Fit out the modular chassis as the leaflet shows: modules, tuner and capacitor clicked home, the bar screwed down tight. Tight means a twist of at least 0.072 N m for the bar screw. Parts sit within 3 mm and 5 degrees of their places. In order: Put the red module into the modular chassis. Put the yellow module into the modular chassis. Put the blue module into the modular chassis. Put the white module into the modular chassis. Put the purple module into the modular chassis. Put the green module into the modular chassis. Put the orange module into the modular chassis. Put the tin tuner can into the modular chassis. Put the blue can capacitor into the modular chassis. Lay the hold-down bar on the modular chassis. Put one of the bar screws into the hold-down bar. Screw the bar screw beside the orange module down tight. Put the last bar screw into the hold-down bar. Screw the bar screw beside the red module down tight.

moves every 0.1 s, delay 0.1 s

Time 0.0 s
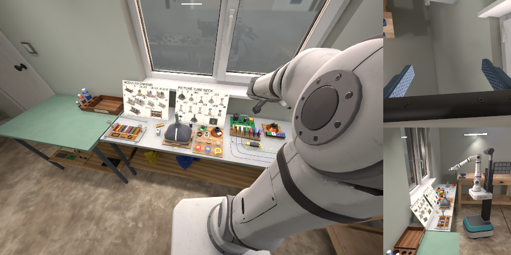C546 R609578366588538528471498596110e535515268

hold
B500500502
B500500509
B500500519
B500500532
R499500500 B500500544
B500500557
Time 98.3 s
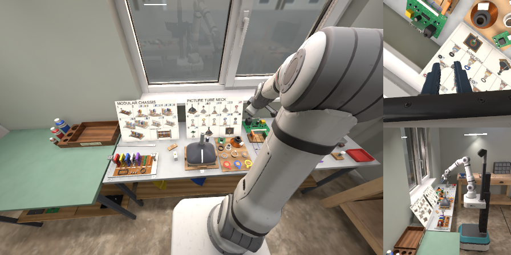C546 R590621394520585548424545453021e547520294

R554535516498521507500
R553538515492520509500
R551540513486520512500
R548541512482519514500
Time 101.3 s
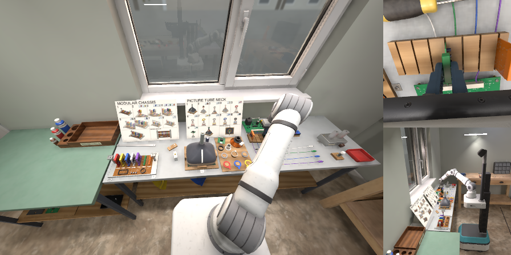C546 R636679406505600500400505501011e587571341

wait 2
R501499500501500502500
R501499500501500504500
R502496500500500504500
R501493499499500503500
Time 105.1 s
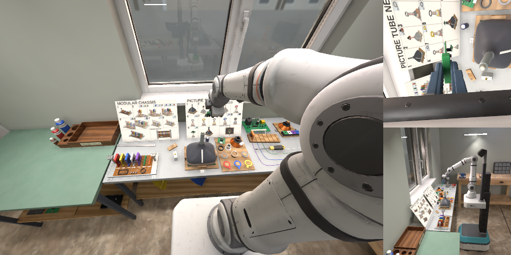C546 R518605375493588547519547414011e536515263

R434510487501473496500
R434514488501473496500
R435517488502474496500
R435519489503474496500
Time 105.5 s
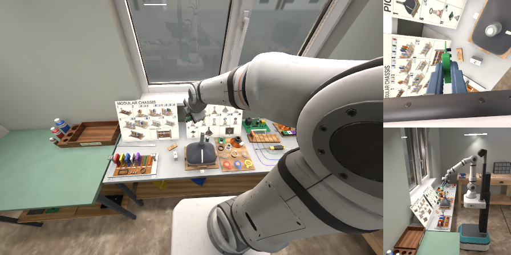C546 R491610370481588544553547429011e535515269

R436522489503475496500
R437524490503475496500
R439528491502476496500
R440530491501477495500
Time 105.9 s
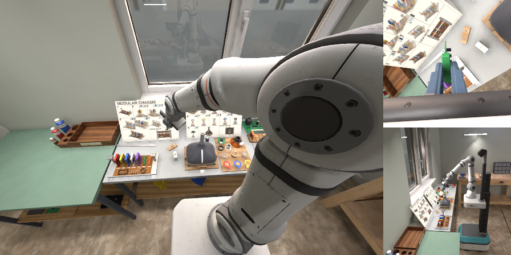C546 R466619365472587540577545454011e526516280

R442533490497478491500
R444535490492479487500
R447539490487480483500
R452543489485481481500
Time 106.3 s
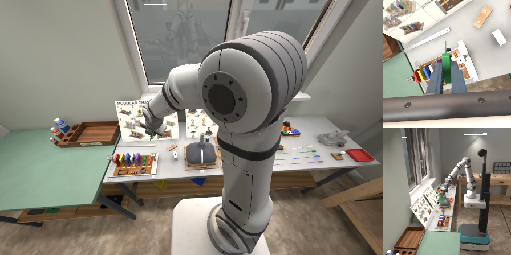C546 R443632361475593526592531478011e508523294

R458547490486483482500
R464551491488484484500
R474555494491486488500
R483557496494488493500
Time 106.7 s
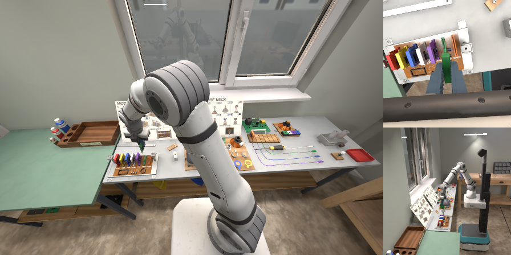C546 R427652357496600504600504498011e485539308

R492548498497493497500
R497535499
R500518500
R501507500
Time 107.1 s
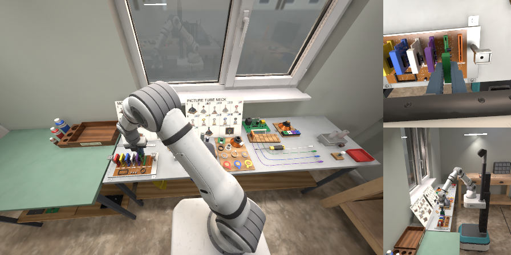C546 R424670356500600500600500507011e477548313

hold
hold
hold
R500501500
R499503500
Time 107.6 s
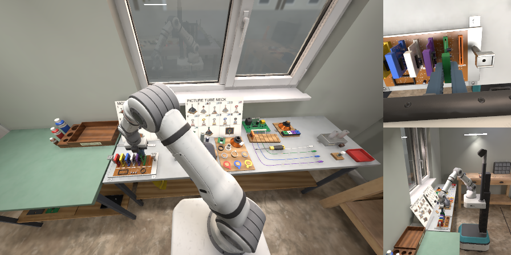C546 R424671356500600500600500507011e477548314

R499504500
R499504501
R500504501501500500500
R500504500
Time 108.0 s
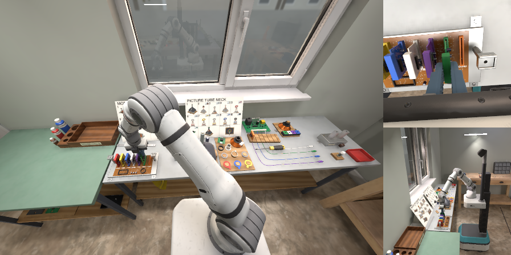C546 R424672357500600500600500507011e476549314

R500504499
R500505500
R500506500
R500506500
